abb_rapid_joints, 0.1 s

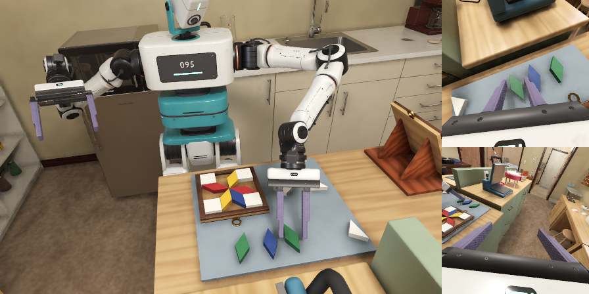R joints -7 57 46 141 -101 75 5, 433 -322 269, 84 31 -44, 40 -91 11, 128. L joints 101 47 -119 91 -113 40 51, 655 263 45, 61 -9 -79, -15 -99 0, 48. Torso joints 355. Base. Camera 1144 90 669, -82 1 -57, 5 100 -6
T_ROB_R: MoveAbsJ [-7.1,56.6,45.5,141.3,-101.2,75.5,4.7], vmax, fine, tool0;
T_ROB_R: g_MoveTo 128.0;
T_ROB_L: MoveAbsJ [101.2,46.8,-119.0,91.0,-113.0,40.1,50.9], vmax, fine, tool0;
T_ROB_L: g_MoveTo 47.7;
Set_torso [354.6];
Set_base [0.0,0.0,0.0];

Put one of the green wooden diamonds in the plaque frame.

T_ROB_L: MoveAbsJ [100.7,46.7,-119.1,90.9,-113.5,39.8,51.2], vmax, fine, tool0;
Set_base [-0.2,0.0,0.0];
